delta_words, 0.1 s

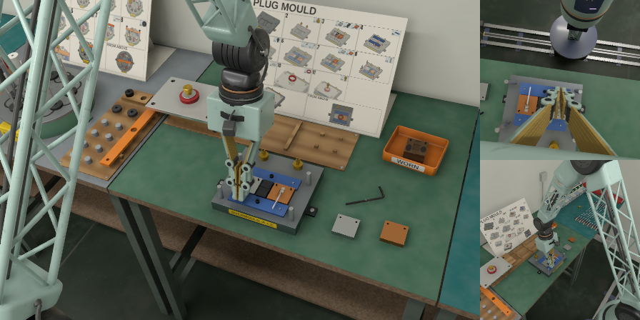R -75 833 716, -9 97 -21, -90 1 43, 2. Base. Camera 1672, -7 72 70, 100 9 0

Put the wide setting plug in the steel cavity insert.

R right 0 tipaway 0 open 15 B500500500
